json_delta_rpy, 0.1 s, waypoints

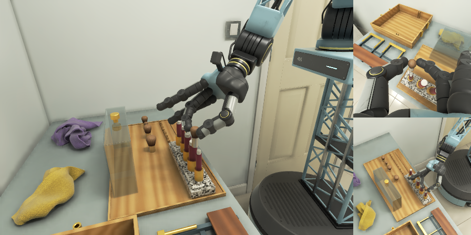R 661 431 198, 60 56 -57, 68 -73 0, 18, tips 0 -22 176, 30 115 165, 0 20 178, -30 111 167. Base. Camera 697 876 417, 2 -92 -40, -100 -1 -4

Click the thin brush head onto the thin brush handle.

{"arm": {"position": {"x": 0.7, "y": 0.4, "z": -2.0}, "rotation": {"roll": -0.2, "pitch": 0.1, "yaw": 0.1}, "grip": 0.02, "thumb": {"thumb_x": 0.0, "thumb_y": 2.5, "thumb_z": -0.9}, "index": {"index_x": 0.0, "index_y": 2.1, "index_z": -1.7}, "middle": {"middle_x": 0.0, "middle_y": -4.0, "middle_z": -1.6}, "ring": {"ring_x": 0.0, "ring_y": 0.3, "ring_z": -0.2}}, "base": {"forward": -0.2, "left": 0.0, "turn_left": 0.0}}
